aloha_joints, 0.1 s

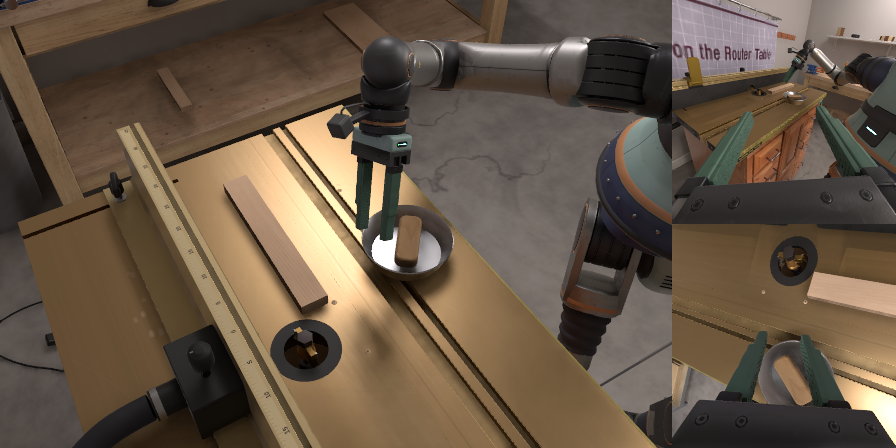R joints -49 56 81 118 -92 95 32, 286 -520 117, 48 6 -87, -51 -79 -33, 42. L joints 47 35 -19 88 130 -87 136, 436 113 236, -20 -98 -7, -96 18 22, 80. Torso joints 356. Camera 909 -382 824, -64 -20 -74, -28 96 -2
[0.817, 0.617, -0.339, 1.542, 2.275, -1.519, 2.375, 1.00, -0.858, 0.977, 1.418, 2.067, -1.607, 1.651, 0.564, 0.53, 0.356]

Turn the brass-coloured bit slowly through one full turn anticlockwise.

[0.817, 0.617, -0.339, 1.541, 2.275, -1.519, 2.375, 1.00, -0.853, 1.141, 1.339, 1.947, -1.633, 1.666, 0.846, 0.53, 0.356]
